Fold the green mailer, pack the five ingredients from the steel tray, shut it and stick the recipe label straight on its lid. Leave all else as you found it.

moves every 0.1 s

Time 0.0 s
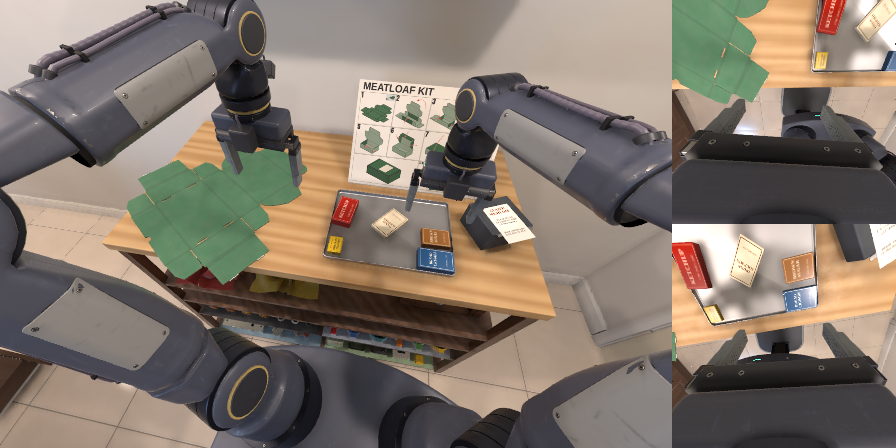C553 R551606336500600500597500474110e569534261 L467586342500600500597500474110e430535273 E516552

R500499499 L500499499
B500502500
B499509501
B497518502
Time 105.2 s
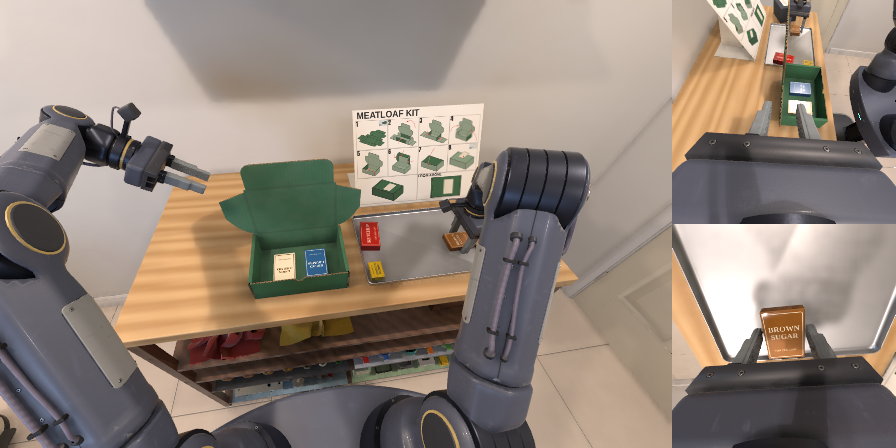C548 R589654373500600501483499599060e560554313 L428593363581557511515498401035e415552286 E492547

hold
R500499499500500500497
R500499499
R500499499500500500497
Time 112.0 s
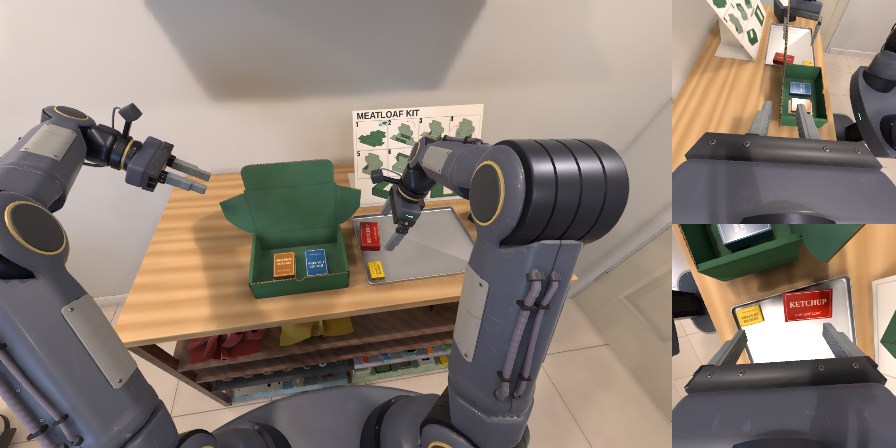C548 R531634368474597501501500600110e545540295 L428593363581557512515498401035e415551286 E492547

R490513542
R491507523
R496502507
hold
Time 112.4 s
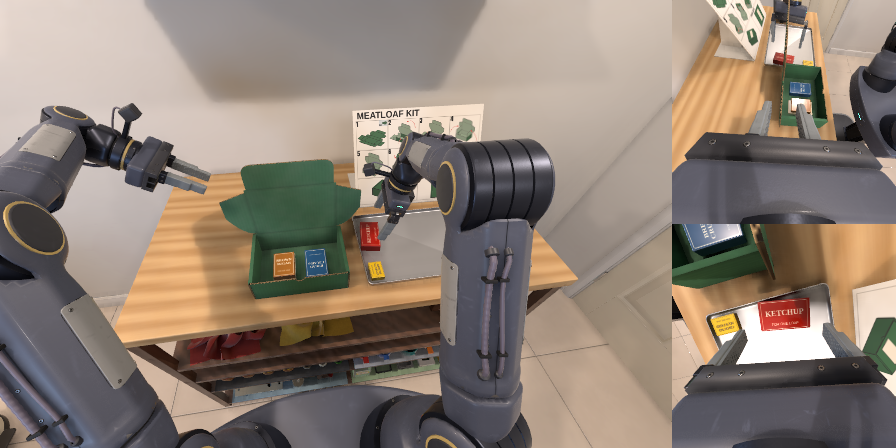C548 R529637377474597501501500600110e541546305 L428593363581557512515498401035e415551286 E492547

R500499499
R500499500500500500500
hold
L500500499
hold
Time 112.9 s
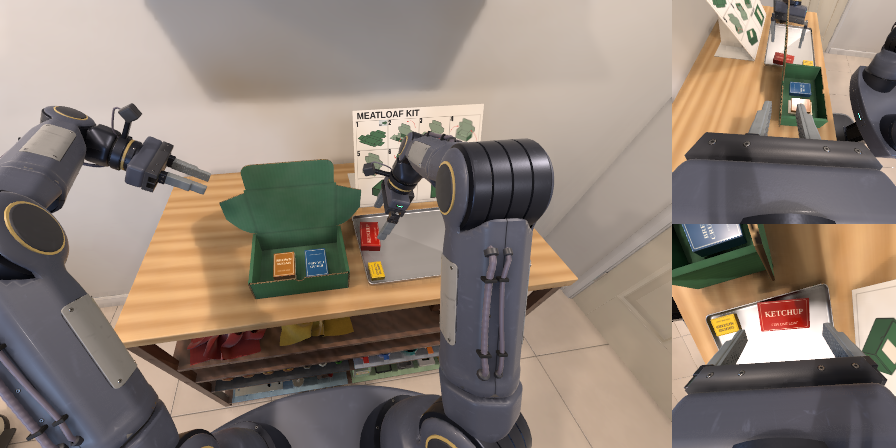C548 R528637377474597501501500600110e541546305 L428593363581557511515498401035e415551286 E492547

L500499499
hold
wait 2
R497513499
R493527499
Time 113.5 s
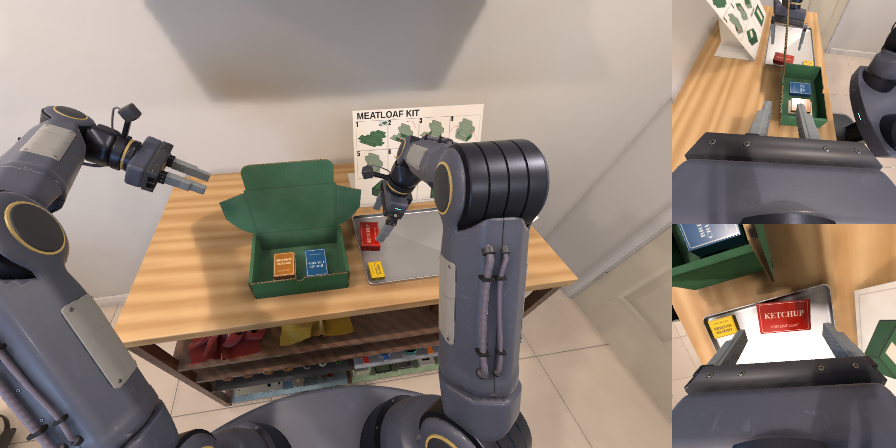C548 R527641377474597501501500600110e541547306 L428593363581557511515498401035e415552286 E492547

R492532499
R493529499e491511513
R495523499
R496515499
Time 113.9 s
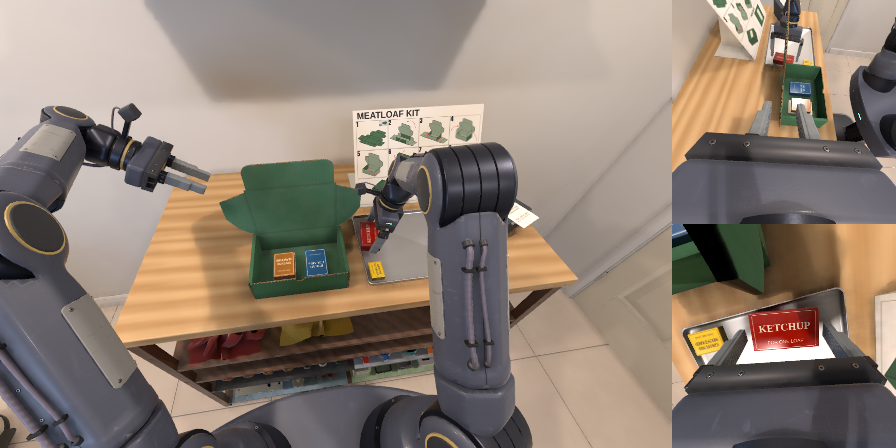C548 R524652377474597501501500600110e538551311 L428593363581557511515498401035e415552286 E492547

R498507499
hold
hold
R500499499500499500497
hold
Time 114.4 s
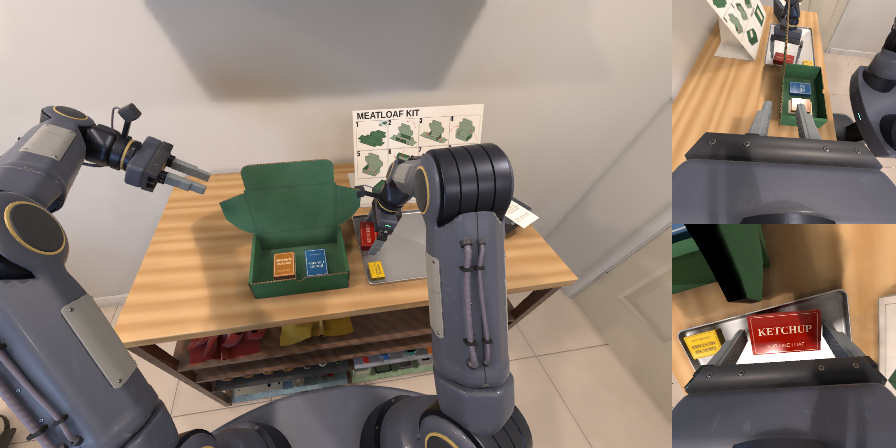C548 R524654377474597500500500600110e537552312 L428593363581557511515498401035e415551286 E492547

hold
R501500499500500500497
hold
R501499499500500500497
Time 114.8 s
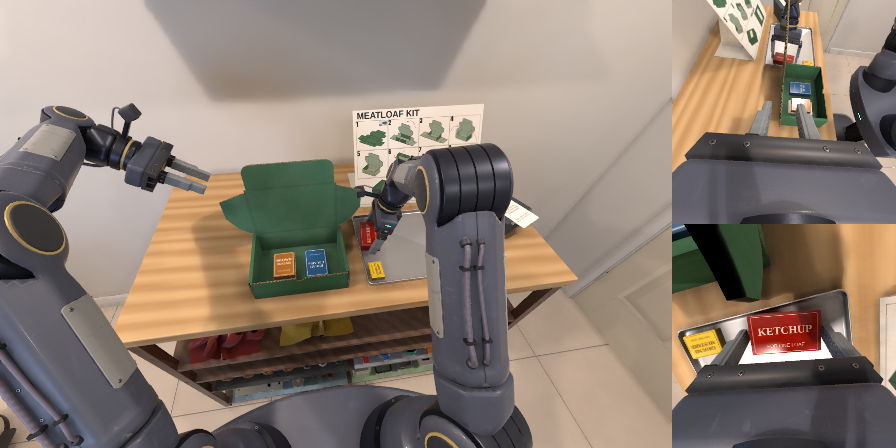C548 R524654377474597500500500600101e537552312 L428593363581557511515498401035e415552286 E492547

hold
R500499500500500500497
hold
R500500499500500500497
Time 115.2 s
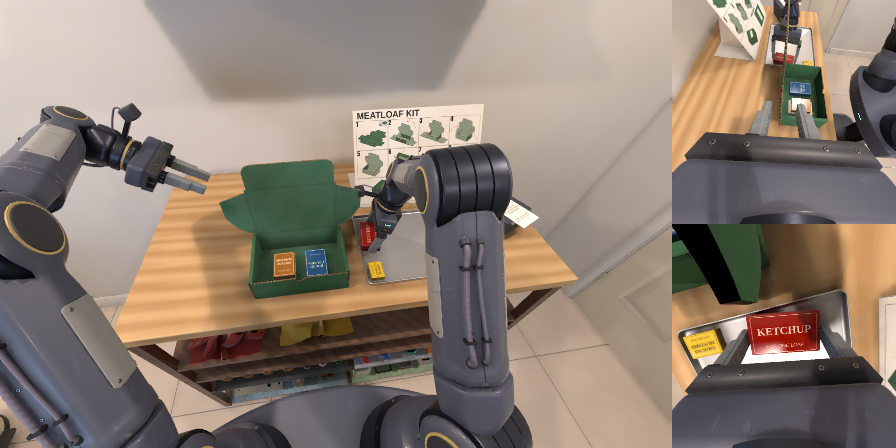C548 R524654377475597500500500600095e537552312 L428593363581557511515498401035e415552286 E492547

hold
R501499499500500500497
hold
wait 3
R505483499
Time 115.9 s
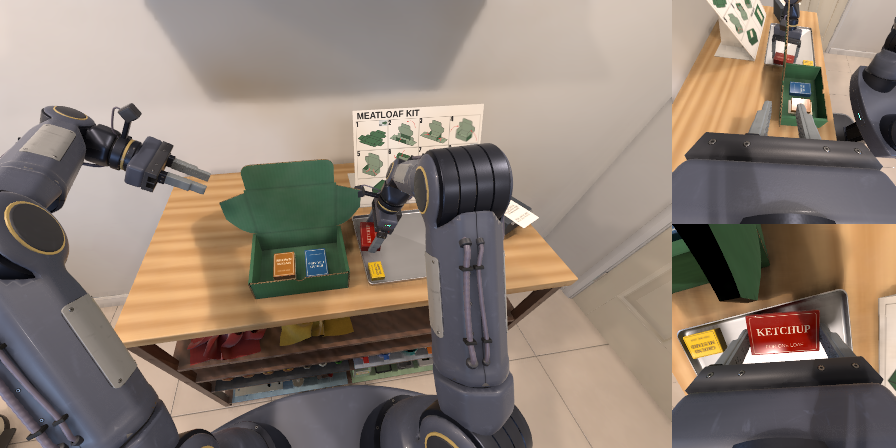C548 R524653377475597500500500600095e537552312 L428593363581557511515498401035e415551286 E492547

R509466498
R512454493
R514452485501499500500e511481473
R513463468500497500500e513478466
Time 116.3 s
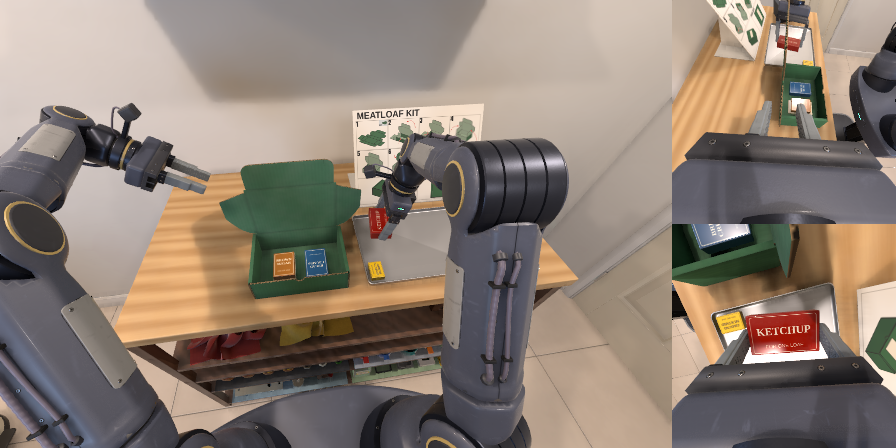C548 R530634372475597501499499600095e542545302 L428593363581557511515498401035e415551286 E492547

R507478453500495500500e517478461
R491489452500494500500
R473495459499493500500
R456498475499493500500
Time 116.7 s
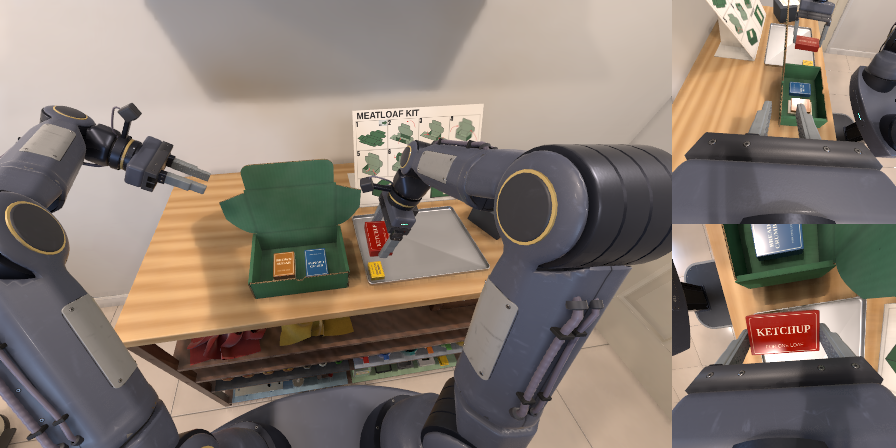C547 R523630354474597498490499599095e548537287 L428593363581557511515498401035e415552286 E492547

R446499491500494500500
R442499497500496500500e470504506
R443501498e468505506
R447509497e469507508
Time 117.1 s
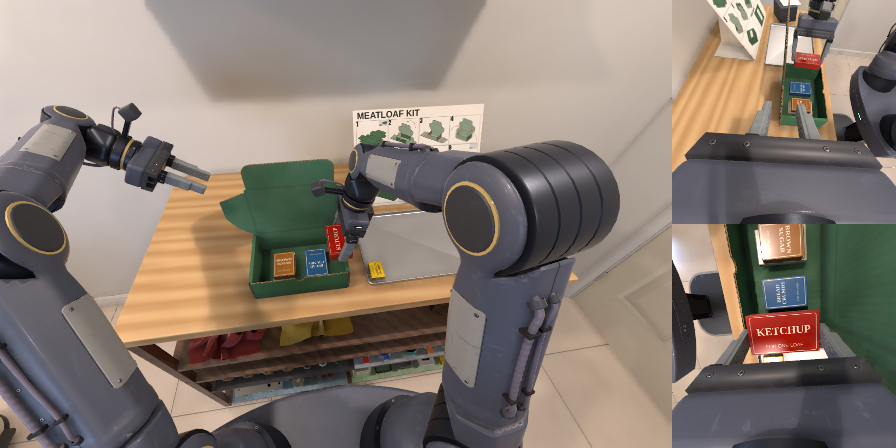C548 R498631352475597497485500599095e537538287 L428593363581557511515498401035e415552286 E492547

R454518497e470510511
R472530498e476512514
R490537500
R500531500
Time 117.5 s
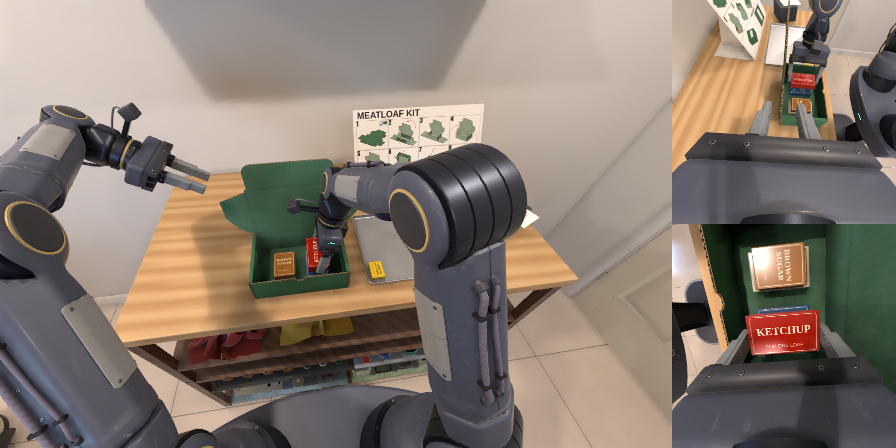C548 R487644352475597496485500599095e526542293 L428593363581557511515498401035e415552286 E492547

R501520499500500501508
R501509499
hold
hold
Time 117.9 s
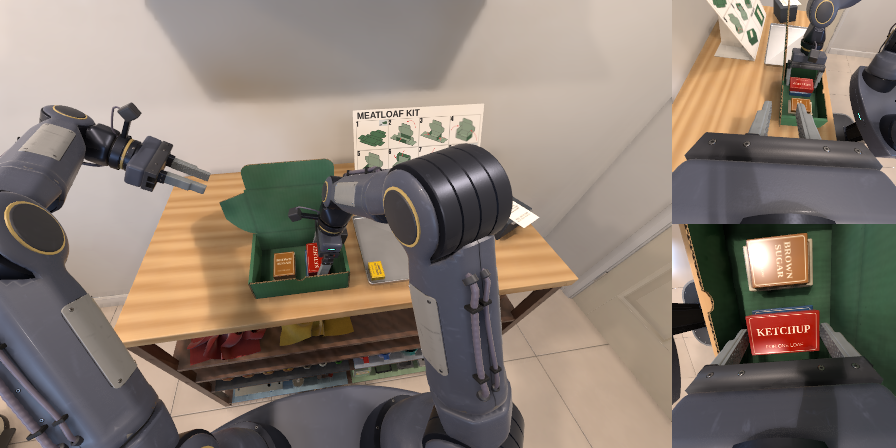C548 R487648352474597496485500599103e525544295 L428593363581557511515498401035e415552286 E492547

hold
hold
R506481500
R512463500500501500497
R518459498500505499500e514487480
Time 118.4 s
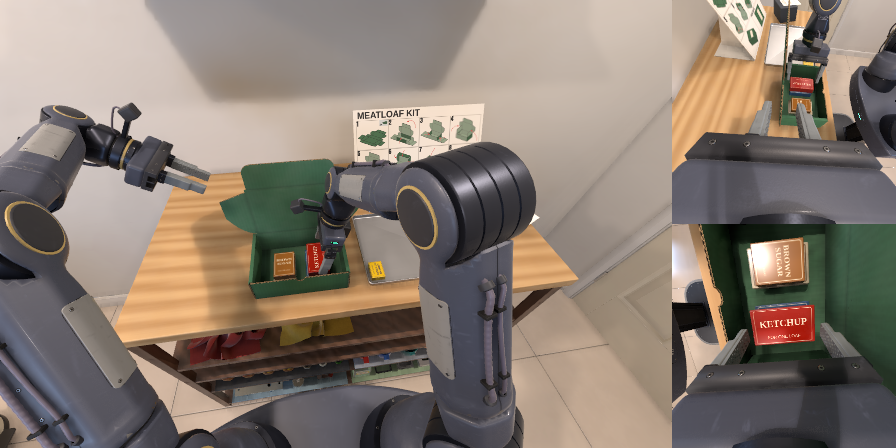C548 R489640352474597497486500599103e529541292 L428593363581557511515498401035e415552286 E492547

R522465496499512498500
R524478493497524497500
R526490491496534495497
R527497491495538494500e495495481
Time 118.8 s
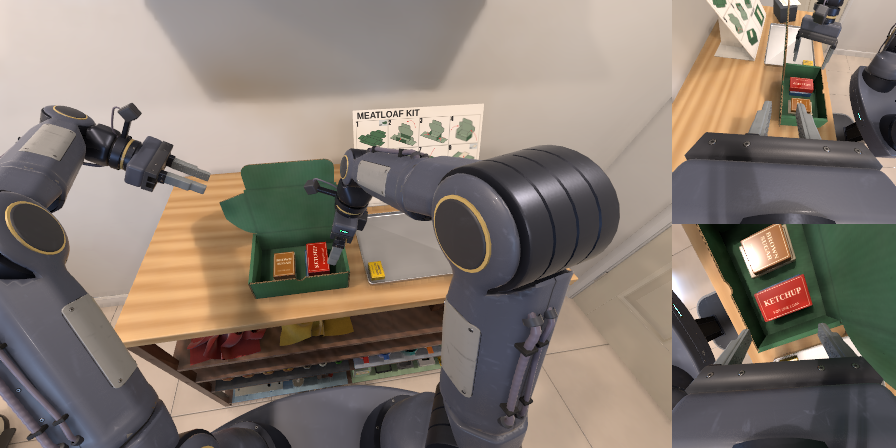C548 R499630350479598501520503598097e533536282 L428593363581557511515498401035e415552286 E492547

R528499492495539494497e491497484
R528500493495538494500e489498487
R530500495496539494497e487500490
R530501496496538494500e484502493
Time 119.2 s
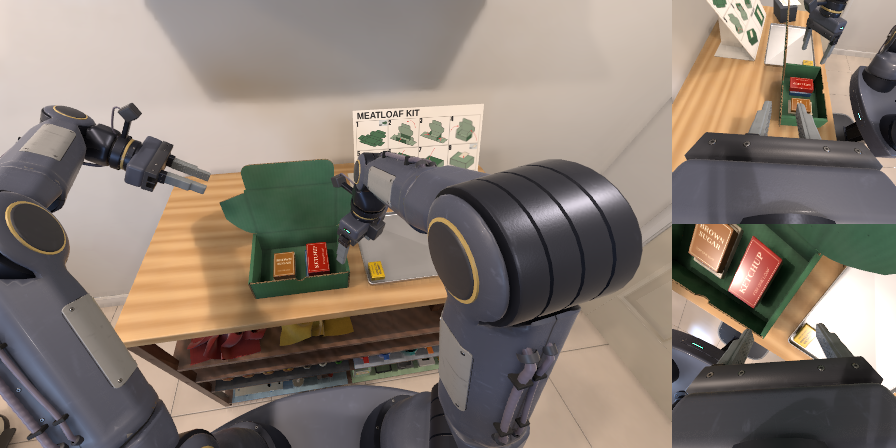C547 R512630348489599504571505570091e529535276 L428593363581557511515498401035e415552286 E492547

R529502496495539495497e481504497
R528506496495539495500
R525512497496535495497
R518522498498522496500
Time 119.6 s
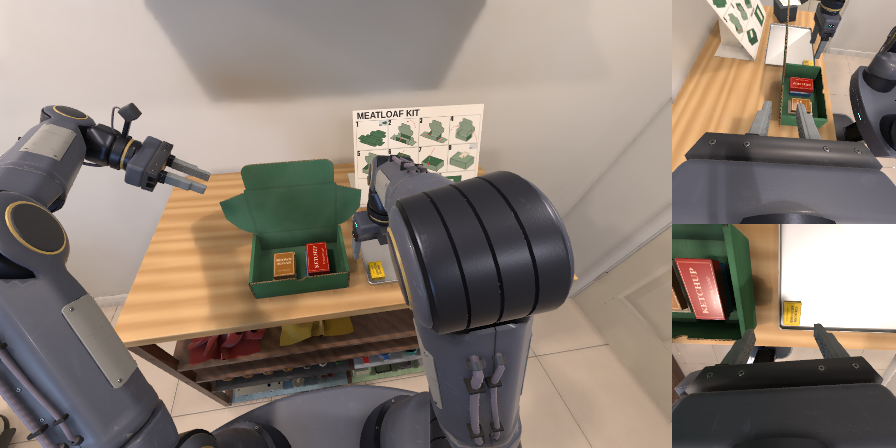C547 R523633347499600501598501521085e521538276 L428593363581557511515498401035e415552286 E492547

R511529499499508498497
R506521498
R502507499500500500497
hold
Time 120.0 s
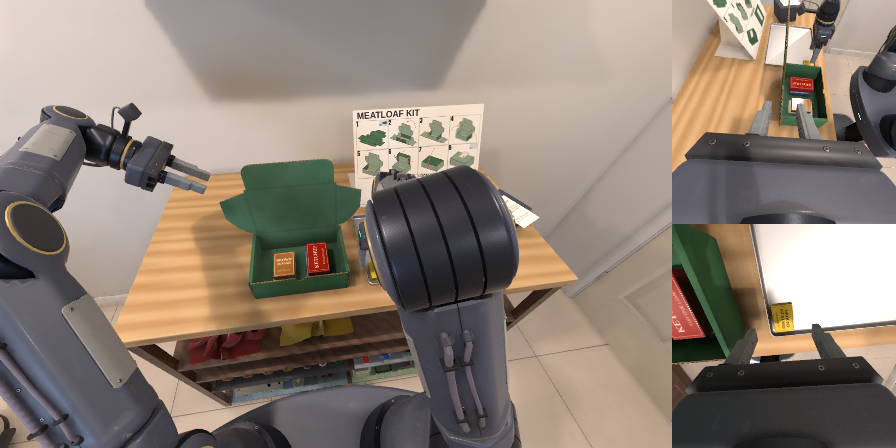C548 R526641346500600500599500513079e519540281 L428593363581557511515498401035e415552286 E492547

R500499499501499500497
hold
R501499499500500501497
hold
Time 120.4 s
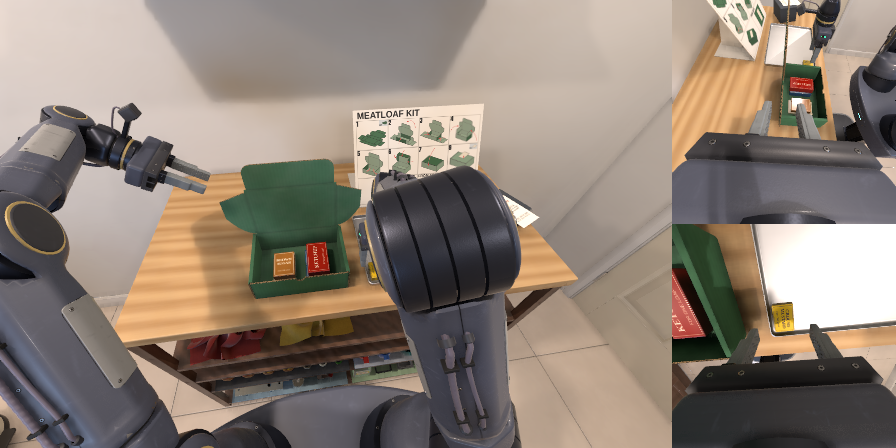C548 R526641346500600500599500514073e519540281 L428593363581557511515498401035e415552286 E492547

R501499500500500500497
hold
R500500499500500500497
hold
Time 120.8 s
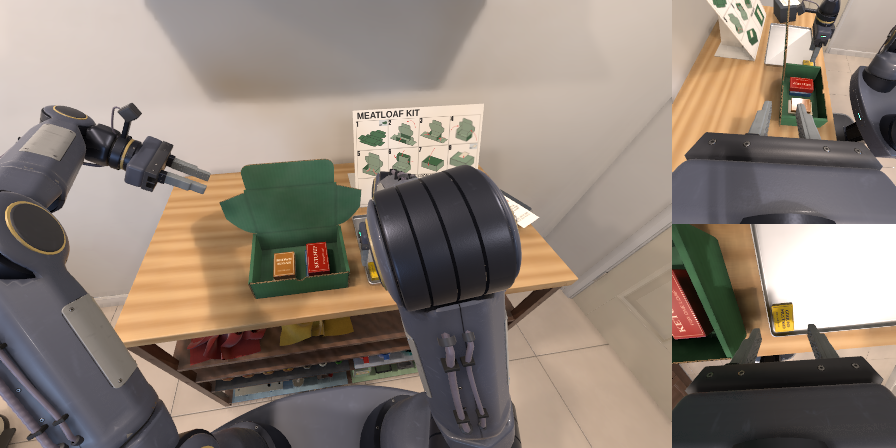C548 R526641346500600500599500514067e519540281 L428593363581557511515498401035e415552286 E492547

R501499499500500500497
R501499499
R501499499500500500497
hold
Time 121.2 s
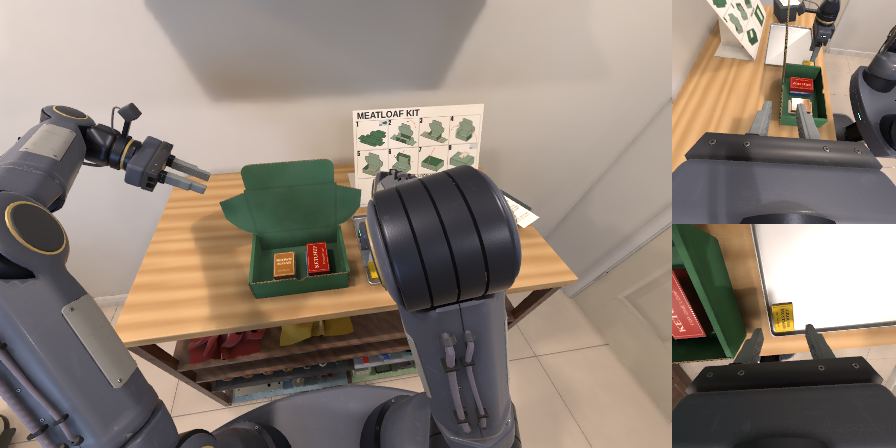C548 R526641346500600500599500514061e519540281 L428593363581557511515498401035e415552286 E492547

R501500499500500500497
hold
R501500499501500500497
hold
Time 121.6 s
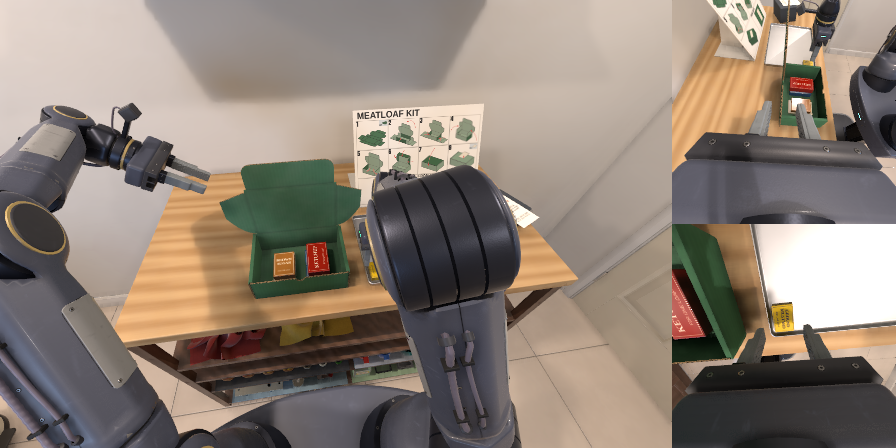C548 R526641346500600500599500513055e519540280 L428593363581557511515498401035e415552286 E492547

R500499499500500500497
hold
R501503500500499500497
R501512502e494505510
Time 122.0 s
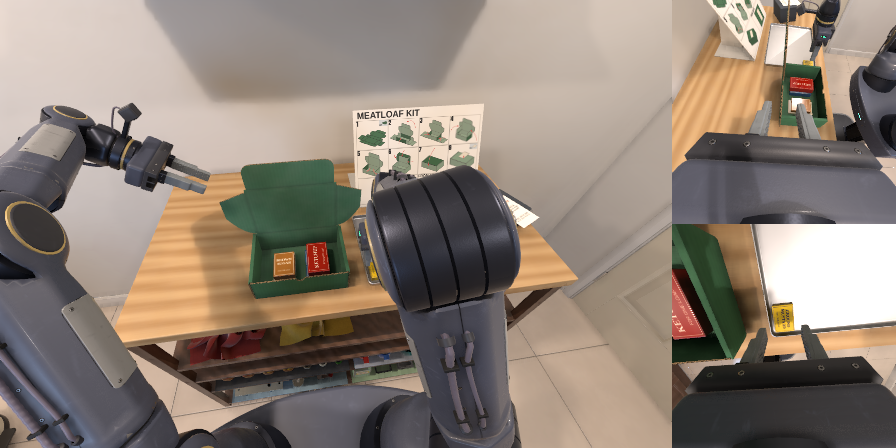C548 R526642346500600500599500514049e519540281 L428593363581557511515498401035e415552286 E492547

R501519503500499500500e493508514
R501520502e495508515
R501518500e496506513
R501515499e497505510 L501499499
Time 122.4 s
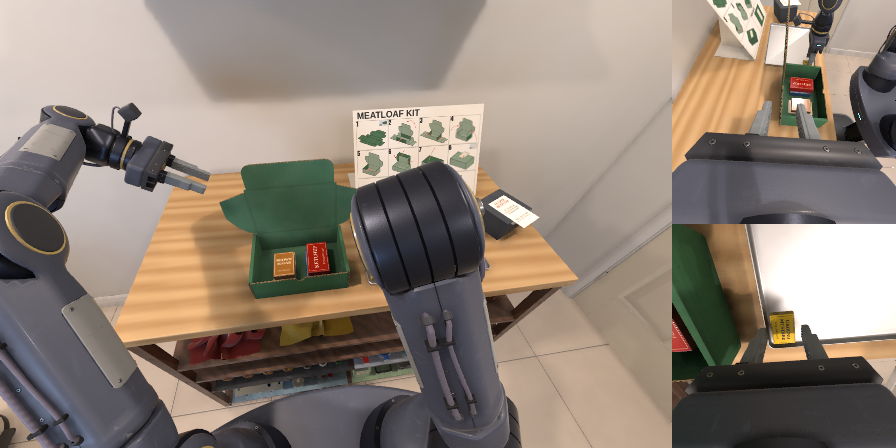C548 R526650348501600500599499515049e516543286 L428593363581557511515498401035e415552286 E492547

R501510499e498504507
Re499502504
R500501499500500501497
hold
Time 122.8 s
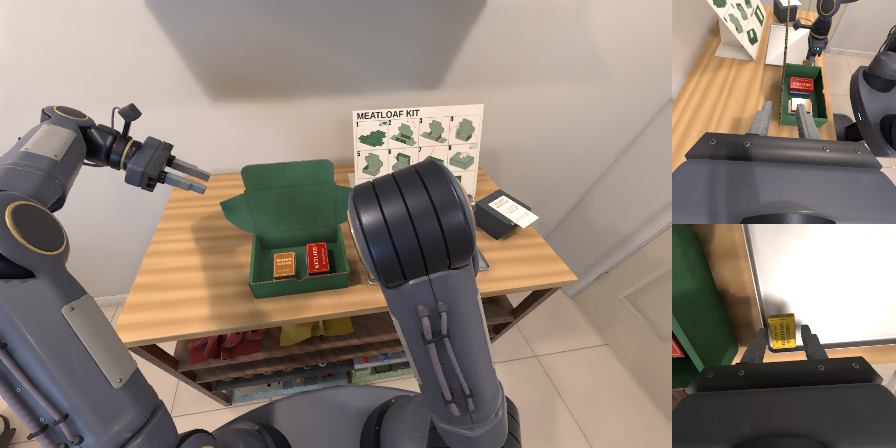C547 R526653348500600500599500515048e516544288 L428593363581557512515498401035e415552286 E492547

hold
hold
hold
R501501500501500499497
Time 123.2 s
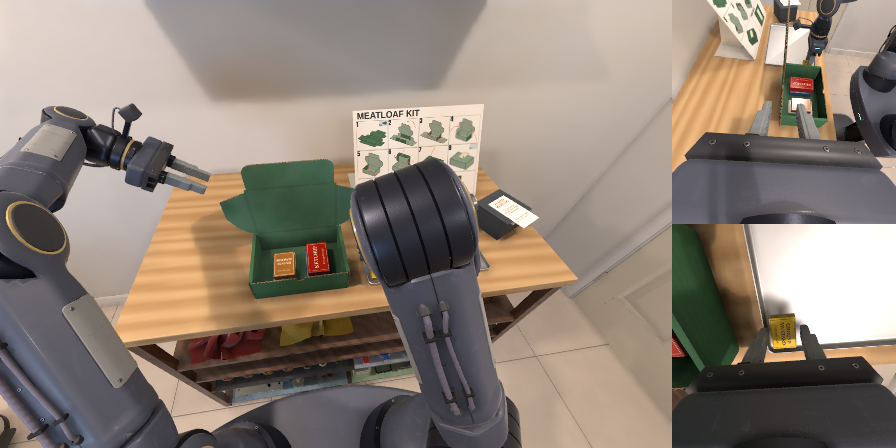C547 R526653348499600500599501515046e516544288 L428593363581557511515498401035e415552286 E492547

hold
R501500500500500500497
hold
R502501499500500500497
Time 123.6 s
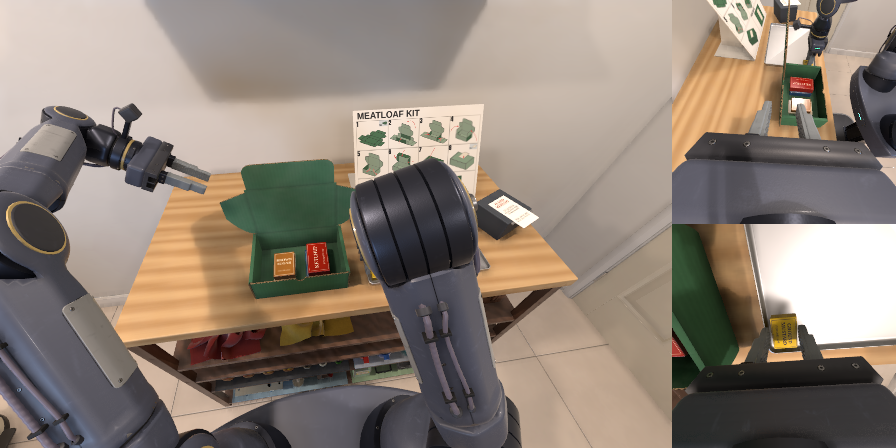C547 R526653348499600500599501515040e516544288 L428593363581557511515498401035e415552286 E492547

hold
R501500499501500499497
hold
R502501499500500499497
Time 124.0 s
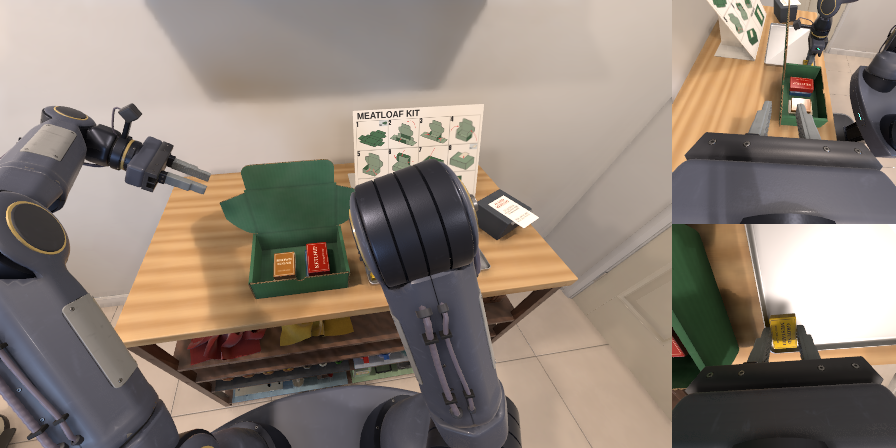C548 R526653348500600501599500515036e516543288 L428593363581557511515498401035e415552286 E492547

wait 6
L502499499
hold
hold
hold
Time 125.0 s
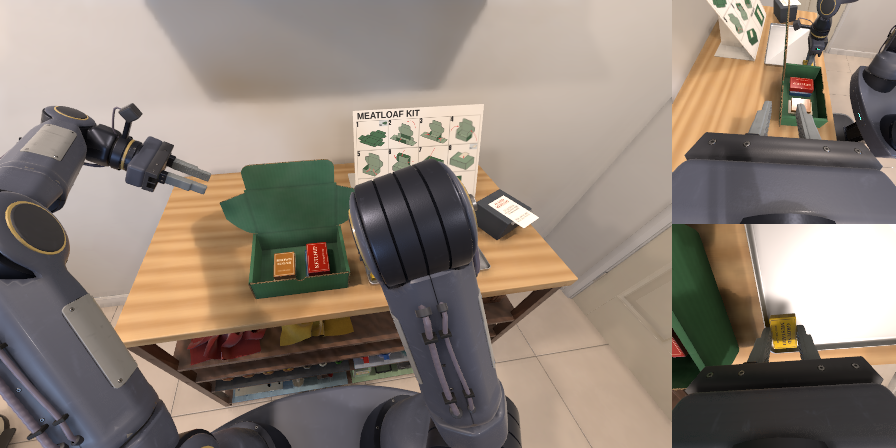C547 R526653348500600500599500515035e516544288 L428593363581557511515498401035e415552286 E492547

R502491499
R502480499
R500466499
R497457499e505491478
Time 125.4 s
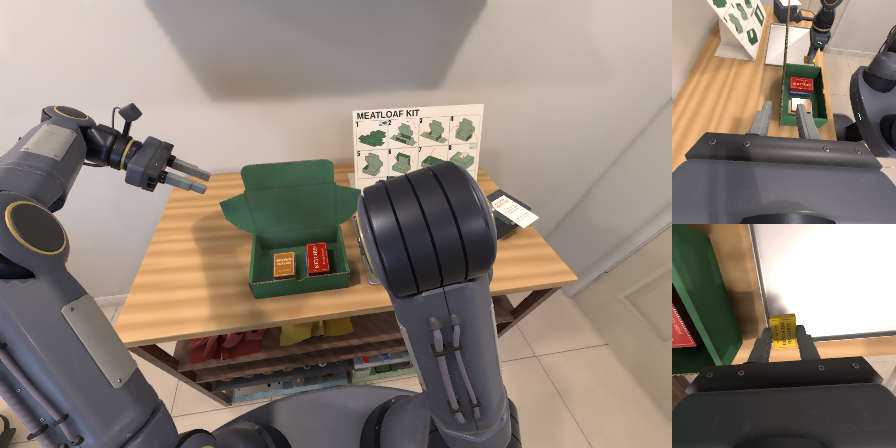C548 R526645347500600500599500515035e518541283 L428593363581557511515498401035e415552286 E492547

R487459500e500494480
R475465500e494498484
R463479500e485503490
R455492501e478508496
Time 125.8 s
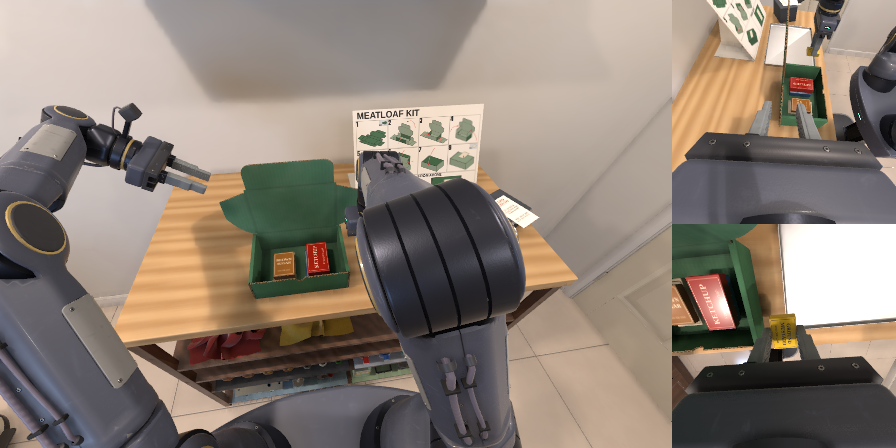C547 R516630348501600501599499515035e516540276 L428593363581557511515498401035e415552286 E492547

R452499501e476511499
R452500501e477512500
R451500501e477513501
R452499501e478513502
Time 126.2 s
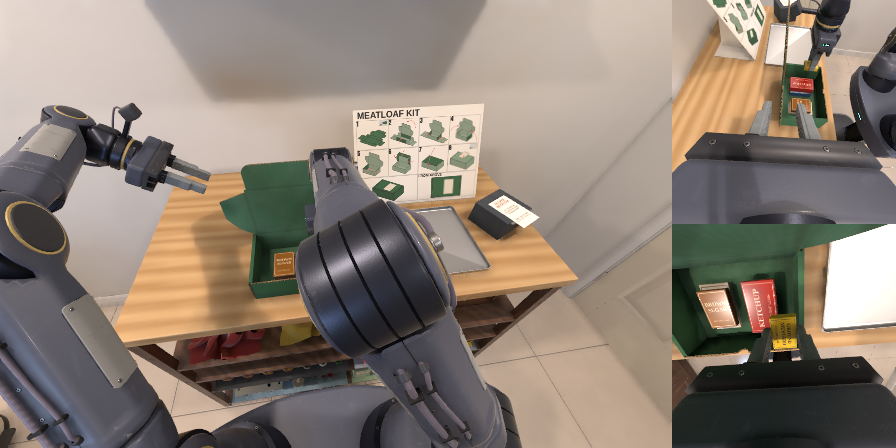C548 R494630348501600500599499515035e505545275 L428593363581557511515498401035e415552286 E492547

R451499500500500501500e478514503
R452501501e479516504
R455507501e478518506
R460514501
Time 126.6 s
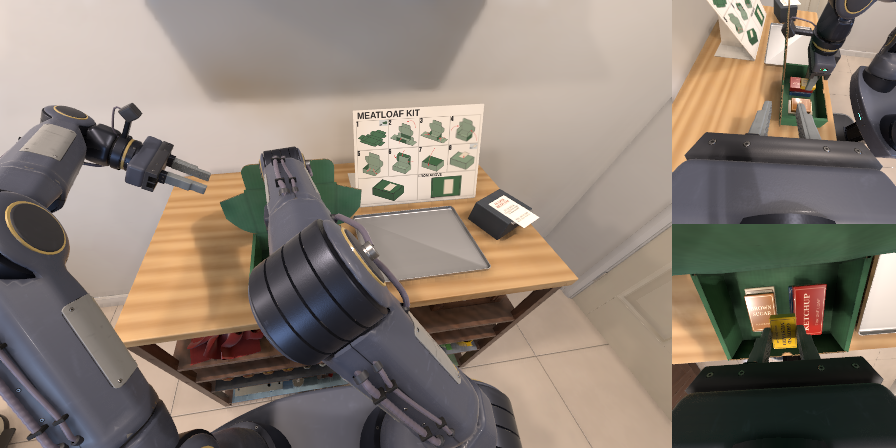C548 R473631349501600500599499515035e496552276 L428593363581557511515498401035e415552286 E492547

R472525500
R487533500
R497528500
R501518499500500501515
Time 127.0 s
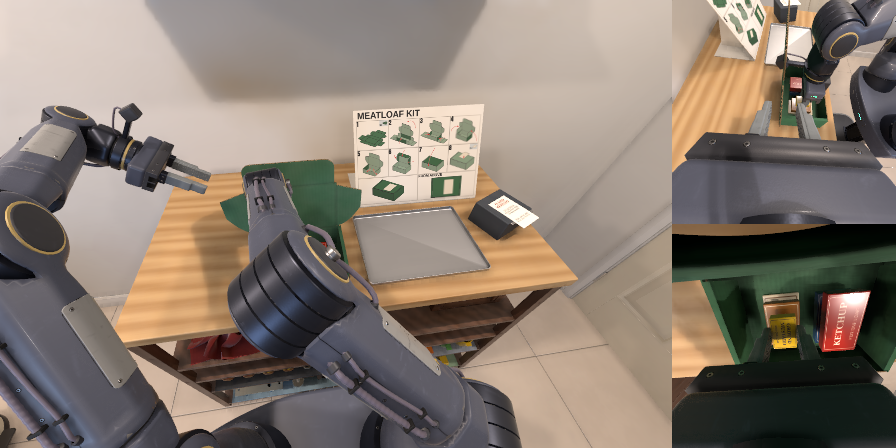C548 R465644349501600500599499515035e490558279 L428593363581557511515498401035e415552286 E492547

R502507499
hold
R501499499501500500500
R501499499
